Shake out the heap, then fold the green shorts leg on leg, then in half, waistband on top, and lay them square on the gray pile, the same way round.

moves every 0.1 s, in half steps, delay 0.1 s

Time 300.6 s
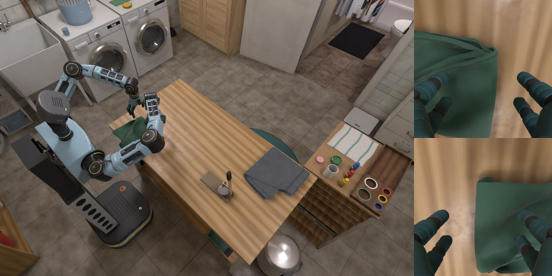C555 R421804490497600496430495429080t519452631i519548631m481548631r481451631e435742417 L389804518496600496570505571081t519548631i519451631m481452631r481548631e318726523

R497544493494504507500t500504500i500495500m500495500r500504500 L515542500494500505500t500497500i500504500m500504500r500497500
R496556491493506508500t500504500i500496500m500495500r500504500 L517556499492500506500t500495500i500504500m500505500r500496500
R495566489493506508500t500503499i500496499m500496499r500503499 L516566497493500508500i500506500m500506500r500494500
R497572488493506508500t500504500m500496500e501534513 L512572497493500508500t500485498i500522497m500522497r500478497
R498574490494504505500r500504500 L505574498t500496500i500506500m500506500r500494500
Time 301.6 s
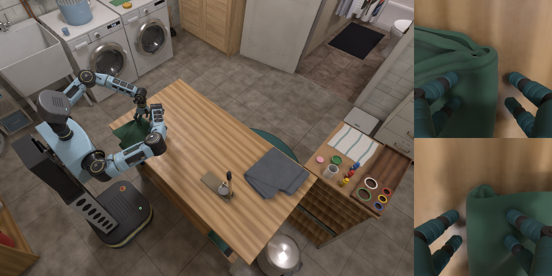C555 R420827488489599489427485433057t519463631i519536631m481536631r481463631e436753420 L393827517489599489569515571059t519538631i519463631m481462631r481537631e328742525

hold
Ri500502501
hold
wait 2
R498500496t500505500i500496500m500495500r500505500 L497502497t500495500i500505500m500505500r500495500
R496502495503500501500 L496504495501500497500
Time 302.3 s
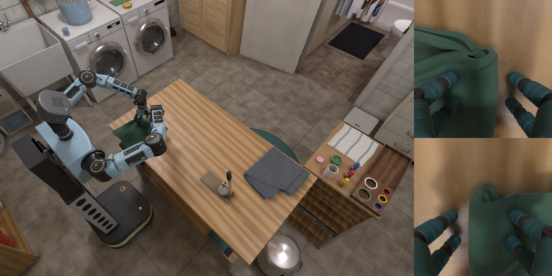C555 R420829488489599490427485433060t519462631i519539631m481538631r481462631e436754420 L393829517490599490569515571059t519538631i519462631m481462631r481538631e329743525

R495502494t500505500i500495500m500495500r500505500 L493504494t500495500i500505500m500505500r500495500
R492502493501502502500t500505500i500495500m500495500r500505500 L492502493500500500500t500495500i500505500m500505500r500495500
R492500493499500503500t500505500i500495500m500495500r500505500 L492500493t500495500i500505500m500505500r500495500
R492500493497500503500t500505500i500495500m500495500r500505500 L492500493497500503500t500495500i500505500m500505500r500495500
R495500494497500503500t500505500i500495500m500495500r500505500 L493500494t500495500i500505500m500505500r500495500
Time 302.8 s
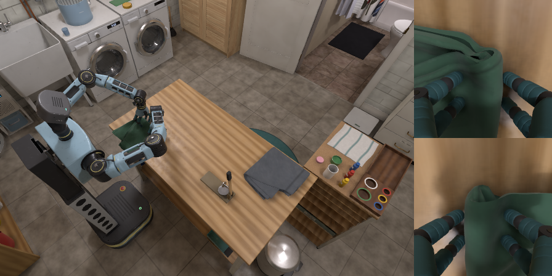C555 R419829487488599490427484433044t519471631i519532631m481530631r481470631e436755419 L392830516490599490569515571043t519529631i519470631m481470631r481530631e328743525

R495500494497500503500t500505500i500495500m500495500r500505500 L493498494495500504500t500495500i500505500m500505500r500495500
R493500494495500504500t500506500i500494500m500495500r500505500 L492498493495500504500t500495500i500505500m500505500r500495500
R492500493495500504500t500506500i500494500m500495500r500506500 L492500493495500504500t500495500i500505500m500505500r500494500
R492500493494500505500t500506500i500494500m500495500r500506500 L494500492495500504500t500495500i500505500m500505500r500494500
R492500493494500507500t500506500i500494500m500494500r500506500 L493500494494500505500t500495500i500505500m500505500r500494500
